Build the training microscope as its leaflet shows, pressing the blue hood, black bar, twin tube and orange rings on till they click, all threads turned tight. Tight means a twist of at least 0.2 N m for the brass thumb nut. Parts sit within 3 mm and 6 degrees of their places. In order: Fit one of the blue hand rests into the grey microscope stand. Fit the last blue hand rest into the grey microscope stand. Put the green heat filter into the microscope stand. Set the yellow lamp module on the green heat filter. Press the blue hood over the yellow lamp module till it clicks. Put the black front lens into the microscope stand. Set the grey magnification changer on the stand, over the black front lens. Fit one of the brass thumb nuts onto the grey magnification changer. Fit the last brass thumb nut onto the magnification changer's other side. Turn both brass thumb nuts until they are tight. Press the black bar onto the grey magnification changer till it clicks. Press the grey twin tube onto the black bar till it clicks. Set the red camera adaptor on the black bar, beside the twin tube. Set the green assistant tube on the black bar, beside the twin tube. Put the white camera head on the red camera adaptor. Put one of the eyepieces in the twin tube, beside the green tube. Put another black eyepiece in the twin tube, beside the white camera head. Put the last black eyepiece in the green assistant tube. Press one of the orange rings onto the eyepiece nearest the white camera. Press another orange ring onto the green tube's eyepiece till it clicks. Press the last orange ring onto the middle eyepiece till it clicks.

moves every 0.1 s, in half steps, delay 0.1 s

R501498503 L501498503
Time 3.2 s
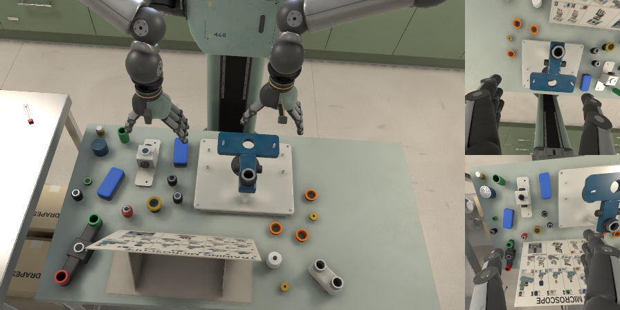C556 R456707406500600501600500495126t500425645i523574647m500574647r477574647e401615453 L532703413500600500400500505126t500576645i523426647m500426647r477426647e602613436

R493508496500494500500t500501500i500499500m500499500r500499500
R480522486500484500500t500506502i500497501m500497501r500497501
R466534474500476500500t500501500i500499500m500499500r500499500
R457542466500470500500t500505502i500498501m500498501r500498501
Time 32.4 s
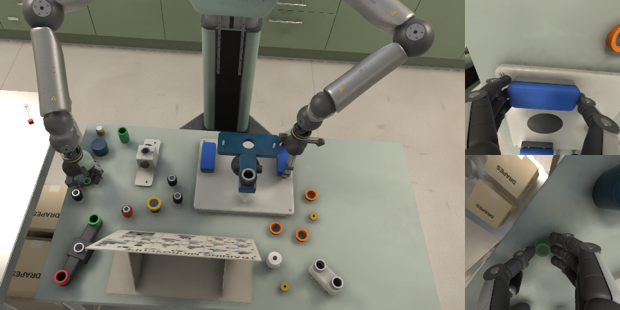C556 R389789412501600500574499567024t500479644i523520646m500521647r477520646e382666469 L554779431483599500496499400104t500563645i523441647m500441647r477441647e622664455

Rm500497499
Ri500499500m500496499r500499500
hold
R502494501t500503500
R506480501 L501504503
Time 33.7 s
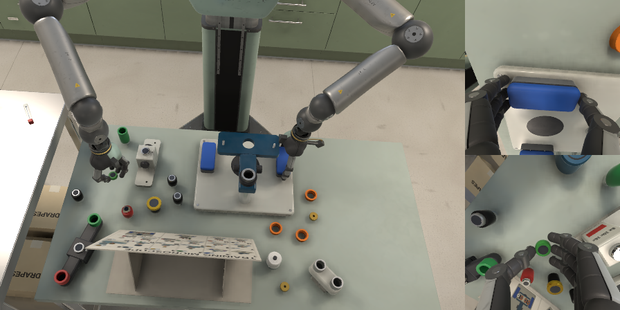C556 R419770409501600500560499580023t500480645i523517646m500521647r477517646e387656462 L554780431483599500496500400110t500566645i523438647m500438647r477438647e622665455

R599458493502484501500 Lt500507499i500491500m500491500r500491500
R599458493500482500500 Lt500506500i500492500m500492500r500492500
R602460492501482498500
R600460491501484498500
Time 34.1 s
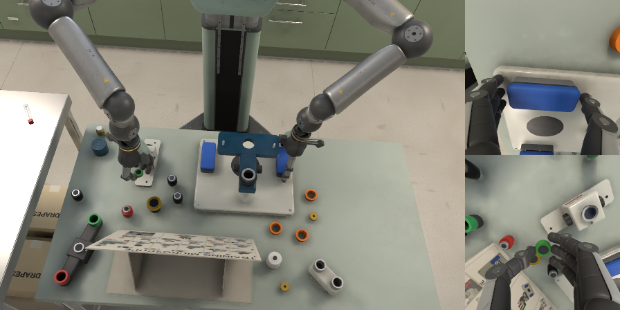C556 R441761406500600501549499587023t500480645i523517646m500521647r477517646e397653453 L554781431483599500496500400126t500573645i523428647m500428647r477428647e621665455

R600460491502484501500 L501494503t500495500i500502500m500502500r500502500
R599458493502482501500e575476461 L501476503t500490500i500506500m500506500r500506500
R601460494500482500500 L501456498t500488500i500509500m500509500r500509500
R599462493500484500500 L507456481499500497500t500491500i500510500m500510500r500510500
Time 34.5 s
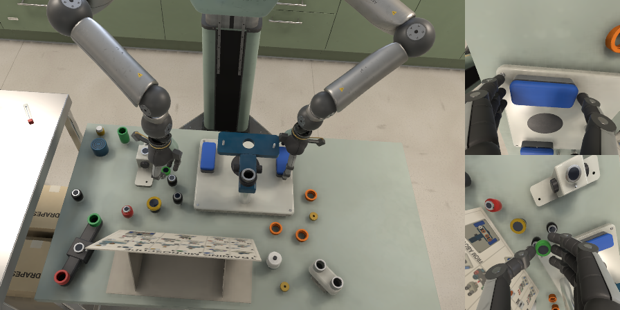C556 R463753404500600502537499593023t500480645i523517646m500521647r477517646e412648445 L554776431483598500496499400113t500565645i523434647m500434647r477434647e623663456

R599462493500484500500 L517466460501500494500t500493500i500510500m500510500r500510500
R597462492500482500500 L531478433502500492500t500495500i500510500m500510500r500510500
R600462491501482498500 L538484412500500491500t500495500i500511500m500511500r500511500
R600464491501484498500e600472486 L544492406500500491500t500495500i500511500m500511500r500511500e466484470
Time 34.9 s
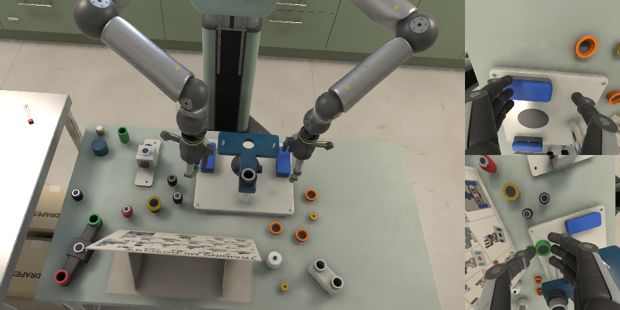C556 R486744401500600502524498597023t500480645i523517646m500521647r477517646e431645440 L561770416488599500496500400093t500557646i523447647m500447647r477447647e620659453

R599466493500484500500e605466494 L543496407500500491500t500493499i500511500m500511500r500511500
R601464494500482500500e609474500 L544498406499500488500t500492499i500511500m500511500r500511500
R597468492500482500500 L543502407499500488500t500492500i500511500m500511500r500512500
R590474493498484499500 L539510410498500490500t500491500i500512500m500512500r500512500
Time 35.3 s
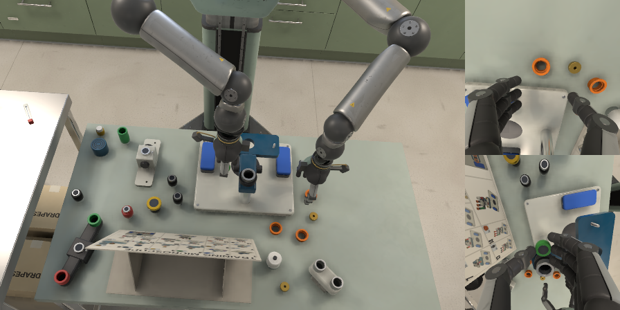C556 R508737399499600503511497599023t500480645i523517646m500521647r477517646e453639439 L571771395495600501496500400072t500550645i523461647m500461647r477461647e610657446

R578482496498488499500 L535516419498500490500t500490500i500506500m500506500r500506500
R546502498500492500500 L524522447t500490500i500505500m500505500r500505500
R520520501 L510526476t500491500i500504500m500504500r500504500
R505518503 L501520494499500497500t500490500
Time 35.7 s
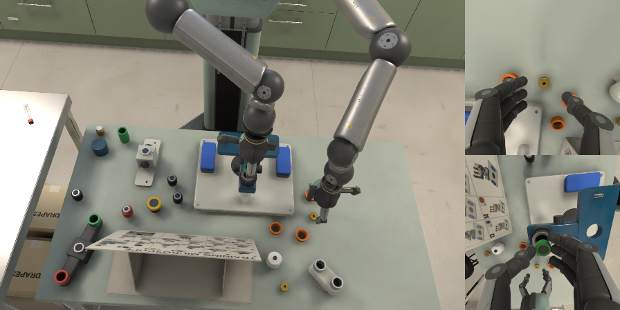C556 R520738397499600503505497600023t500480645i523517646m500521647r477517646e467641441 L576776382499600501496500400053t500539645i523468647m500468647r477469647e600662441

R498508504 L499508502t500496499i500503499m500503499r500503499
Lt500484496i500509498m500509498r500509498
L499498502498500499500t500498500i500501500m500501500r500501500
L499498502t500496500i500501500m500501500r500501500
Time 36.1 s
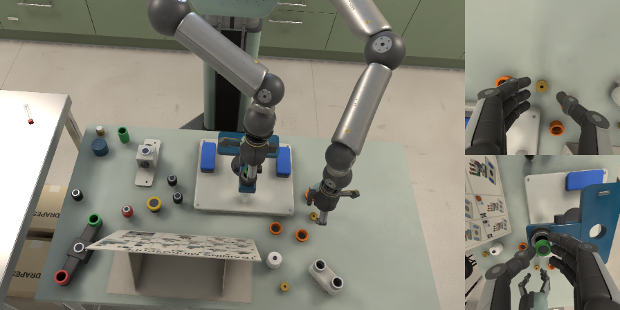C556 R520739397499600503505498600023t500480645i523517646m500521647r477517646e467641441 L576777382500600500496500400037t500529644i523474646m500474646r477475646e599663440

Lt500503501i500496501m500496501r500496501
hold
hold
R496498505 L496496503
L496496505
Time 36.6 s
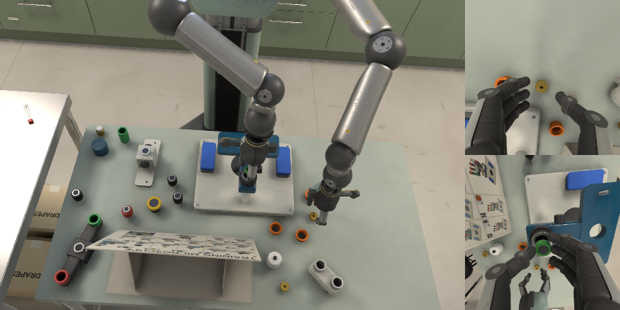C556 R520739397499600503505498600023t500480645i523517646m500521647r477517646e467641441 L576777382500600500496500400042t500531645i523471647m500471647r477471647e599663440

R496498503
R496498503
hold
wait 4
R497504501499500497500
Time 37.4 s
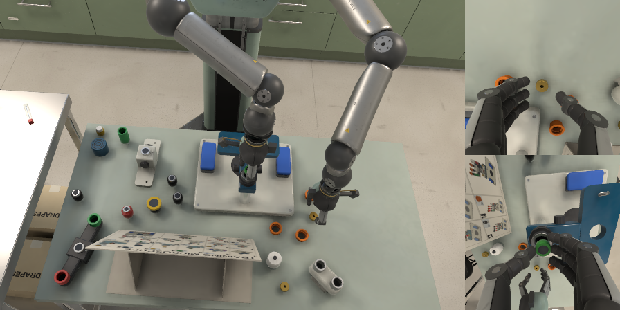C556 R520739397499600502505498600023t500480645i523517646m500521647r477517646e466641441 L576777382500600500496500400043t500531645i523471647m500471647r477471647e599663440

R496510498
R496512500499500497500
R496510503
R496506503
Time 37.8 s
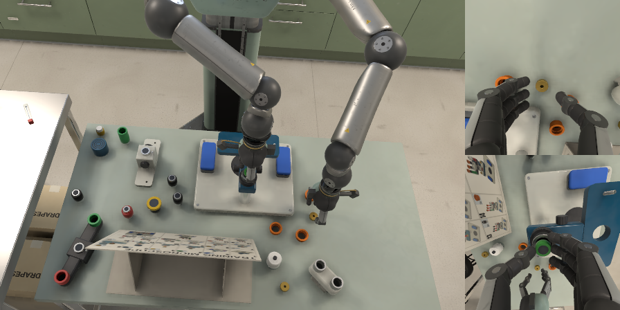C556 R520742397501600502505498600023t500480645i523517646m500521647r477517646e465643441 L576777382500600500496500400043t500531645i523471647m500471647r477471647e599663440

L498500504
R498502504 L496522503499500502500
L497544501
L497546501
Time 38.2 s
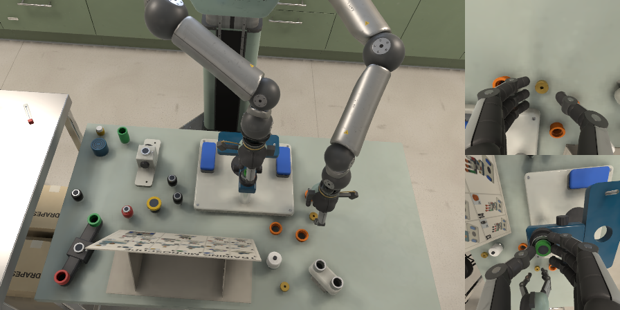C556 R520743397501600502505498600023t500480645i523517646m500521647r477517646e465644441 L576782382499600500496500400043t500531645i523471647m500471647r477471647e597667440

R497500501 L497532501
L496516503499502502500
hold
L500498504500500500500
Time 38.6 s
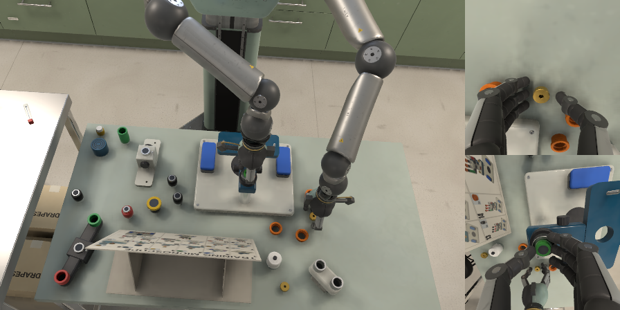C556 R520743397501600502505498600023t500480645i523517646m500521647r477517646e465644441 L575787382498600500495500400043t500531645i523471647m500471647r477471647e596670440

R498498504 Lt500499500i500502500m500502500r500502500
Lt500495500i500506500m500505500r500505500
Lt500492500i500509500m500509500r500509500
Lt500489500i500511500m500511500r500511500
Lt500497500i500501500m500501500r500501500
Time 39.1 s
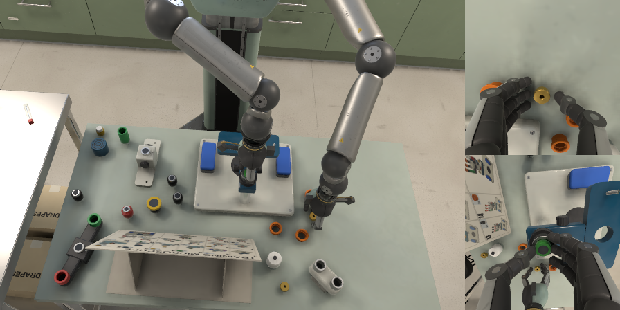C556 R520743397501600502505498600023t500480645i523517646m500521647r477517646e465644441 L576787382498600500495500400031t500526645i523477647m500477647r477477647e595670440

Lt500496499i500503499m500502499r500502499
Lt500495499i500503499m500503499r500503499
hold
L499496502
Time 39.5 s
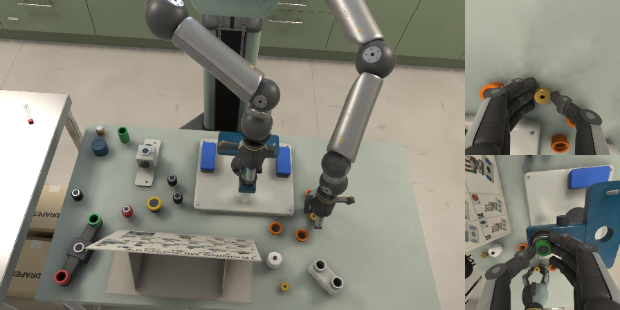C556 R520743397501600502505498600023t500480645i523517646m500521647r477517646e465644441 L576787382498600500495500400024t500521644i523482646m500479647r477482646e595670440

Li500502500m500504499
Lm500505499r500501500
Lt500497499m500506499
Li500501500r500501500
Lt500496499
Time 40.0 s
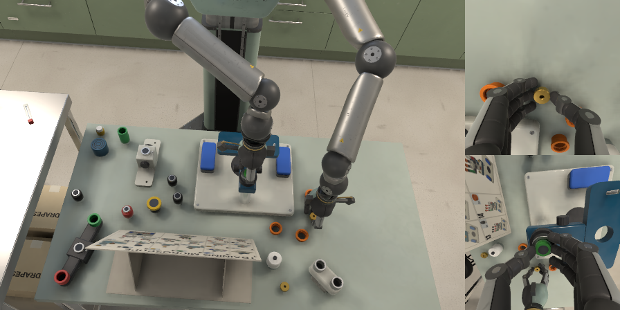C556 R520743397501600502505498600023t500480645i523517646m500521647r477517646e465644441 L576787382498600500495500400023t500521644i523484646m500479647r477483646e595670440

Lr500501500
Li500501500
R498500504
R498502504t500502500i500499500m500496499r500499500
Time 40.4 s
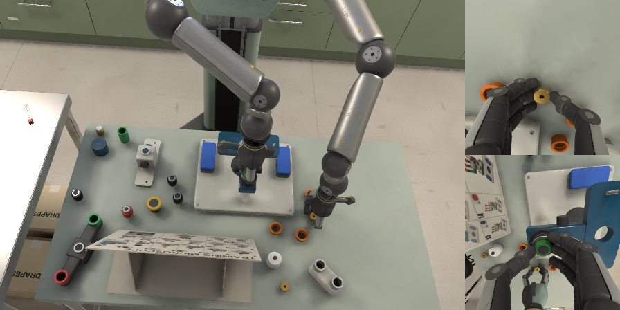C556 R520743397501600502505498600023t500480645i523517646m500521647r477517646e465644441 L576787382498600500495500400023t500520644i523484646m500479647r477484646e595670440

Rt500501500i500499500m500499500r500499500
R498502504t500500499i500501500m500501500r500501500
Rt500500499
Rt500499499i500502500m500502500r500502500
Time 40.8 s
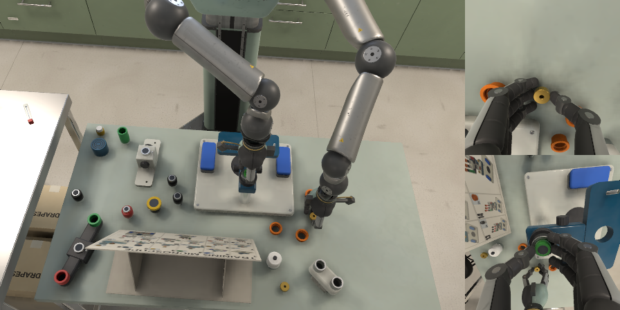C556 R520743397501600502505498600024t500479645i523517646m500521646r477517646e466644441 L576787382498600500495500400023t500520644i523485646m500479647r477484646e595670440

Rt500499500i500502500m500502501r500502500
Rt500497500i500504500m500505501r500504500
Rt500493500i500508500m500509501r500508500
Rt500492500i500509500m500513500r500509500
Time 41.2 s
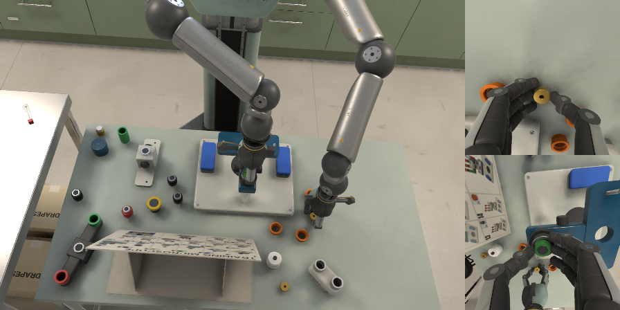C556 R520743397501600502505498600027t500477645i523521646m500522646r477521646e466644441 L576787382498600500495500400023t500520644i523485646m500479647r477484646e595670440

hold
Rm500502500
Rm500497500
hold
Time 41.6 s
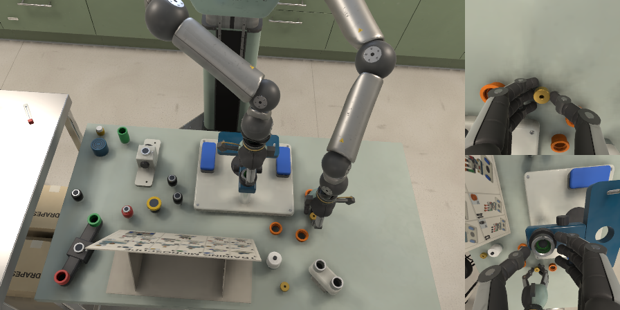C556 R520743397501600502505498600044t500470645i523528646m500532646r477528646e465644441 L576787382498600500495500400023t500520644i523485646m500479647r477484646e595670440

hold
R491486505t500499500i500501500m500499500r500501500 Lm500507498
R481478511500502500500
R455482525500508500500
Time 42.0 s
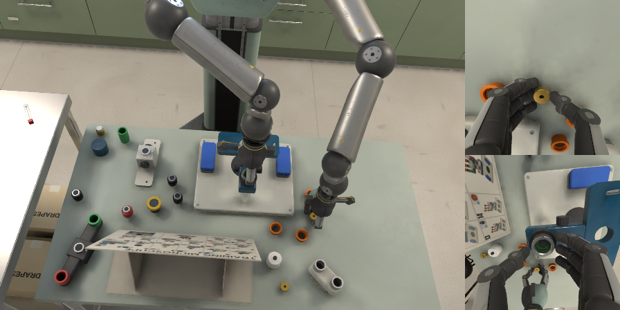C556 R519741397501600502505498600042t500470645i523529646m500529646r477529646e463642440 L576787382498600500495500400023t500520644i523485646m500479647r477484646e595670440

R425494539500512500500
R408500547500514500500
R400504549500516500500
R402508550500516500500e398496508
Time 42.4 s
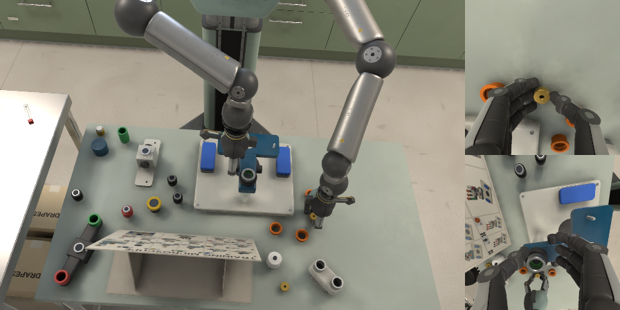C556 R503741406501600501514499599042t500469645i523529646m500529646r477529646e439641439 L576787382498600500495500400023t500520644i523485646m500480647r477484646e595670440

R401510552500516500500
R401510552502516501500
R401512552502516501500
R399514551500516500500
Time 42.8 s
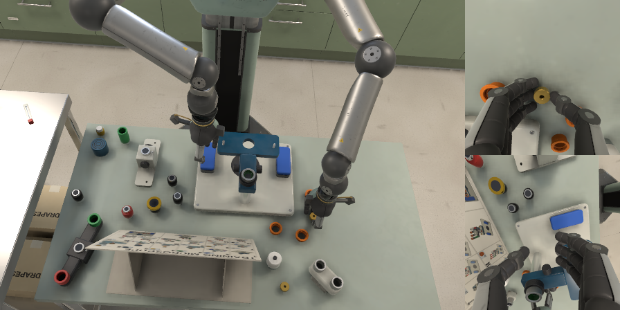C556 R481743417501600501527499596042t500469645i523529646m500529646r477529646e416641444 L576787382498600500495500400023t500520644i523485646m500480647r477484646e595670440

R400516549500516500500
R402516550502516501500e416506544
R402516550501516503500e421506548
R402516550499516502500e416510559
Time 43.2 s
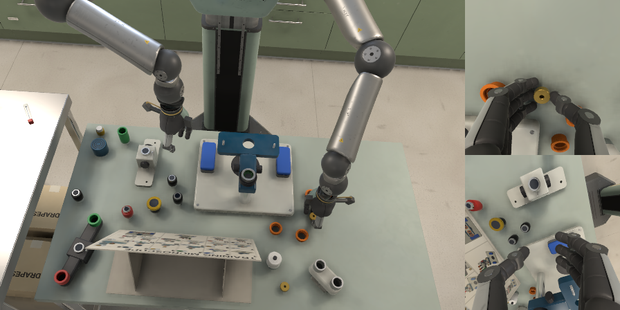C556 R460747428501600501539499592042t500469645i523529646m500529646r477529646e396642455 L575787382498600500495500400023t500520644i523485646m500480647r477484646e595670440

R403518553500516500500e419512565
R404518551500516500500
R402520550500516500500
R402524550501516503500
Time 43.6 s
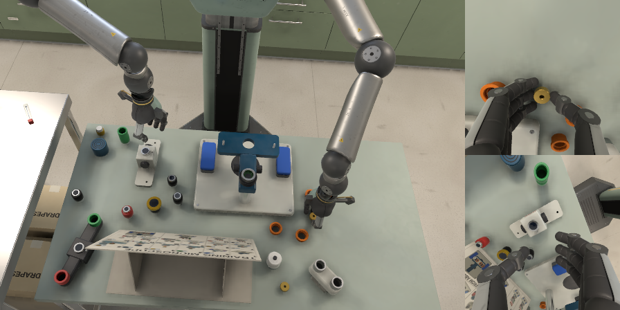C556 R438751439501600500550499587042t500469645i523529646m500529646r477529646e378646472 L575787382498600500495500400023t500520644i523485646m500480647r477484646e595670440

R402524550501518503500
R405524549500516500500
R407526550500516500500
R407530550499516502500
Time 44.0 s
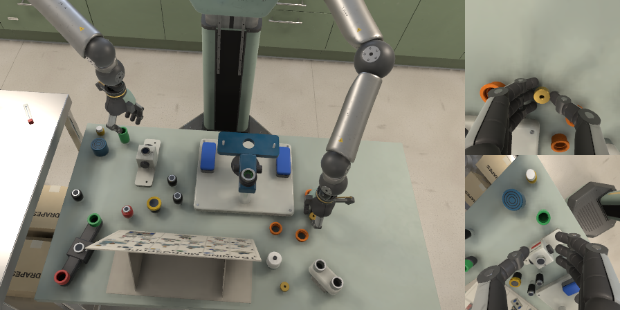C556 R417756450501600500560499580042t500469645i523529646m500529646r477529646e365651494 L575787382498600500495500400023t500520644i523485646m500480647r477484646e595670440

R407532550499516502500
R412538548500516500500
R419546543500516500500
R440550531499514502500
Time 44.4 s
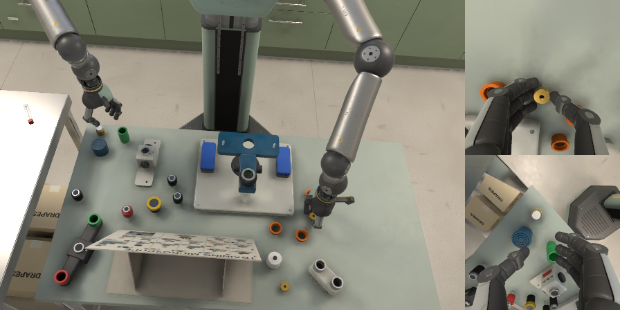C556 R397765461501600500570499571042t500469645i523529646m500529646r477529646e360656515 L575787382498600500495500400023t500520644i523485646m500480647r477484646e595670440

R467550517499508502500
R488532507499504502500m500501500
R498512504
hold
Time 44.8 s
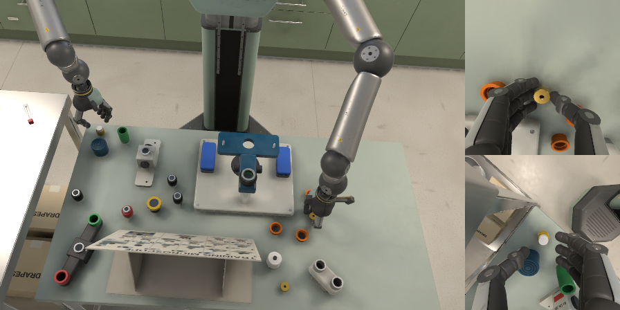C556 R390774464500600500574500567043t500469645i523529646m500529646r477529646e360657516 L575787382498600500495500400023t500520644i523485646m500480647r477484646e595670440

hold
hold
R502498501
hold
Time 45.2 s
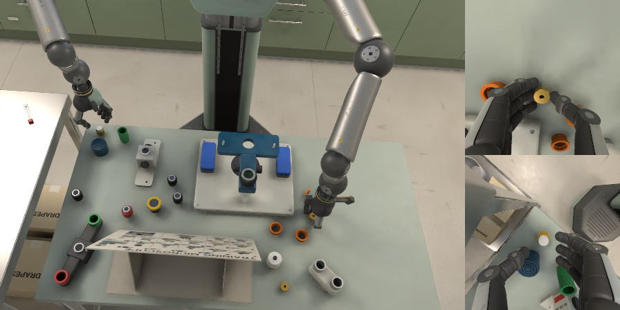C556 R390774464500600500574500567043t500469645i523529646m500530646r477529646e360657516 L575787382498600500495500400023t500520644i523485646m500480647r477484646e595670440

hold
R504498502
R506498501
hold
